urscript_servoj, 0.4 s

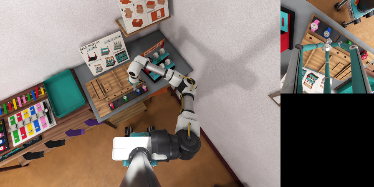R joints 67 21 -74 90 -114 93 125, 500 41 141, 6 5 -100, -51 86 1, 29, tips 0 -21 199, 18 11 199, -18 11 198. Torso joints 456. Base. Camera 36 -4 1155, 36 0 -93, -2 -100 0
servoj([1.1665, 0.3600, -1.2963, 1.5762, -1.9899, 1.6222, 2.1752])
rq_move(212)
set_thumb([0.000, -0.021, 0.199])
set_index([0.018, 0.011, 0.199])
set_middle([-0.018, 0.011, 0.198])
set_torso([0.456])
set_base([0.000, 0.000, 0.0000])

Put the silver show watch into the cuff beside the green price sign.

servoj([1.1719, 0.6485, -1.1700, 1.6561, -1.9558, 1.4200, 1.9074])
rq_move(233)
set_thumb([0.000, -0.011, 0.196])
set_index([0.007, 0.003, 0.194])
set_middle([-0.008, 0.003, 0.194])
set_base([0.000, 0.000, -0.0001])
